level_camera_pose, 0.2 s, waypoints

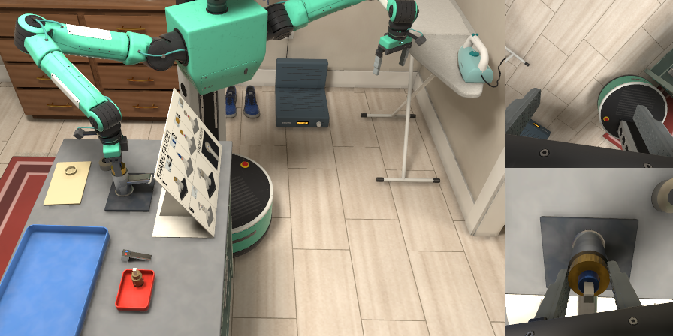R -416 1065 1073, -1 100 0, -21 0 98, 44. L 499 921 1451, 0 100 0, -87 0 -50, 110. Base. Camera 1187, 1 70 71, 100 -1 0
R396766518499600500479500598044 L625730613500600500413500450110 B500500500

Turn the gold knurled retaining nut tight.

R396766518500600500527500596034
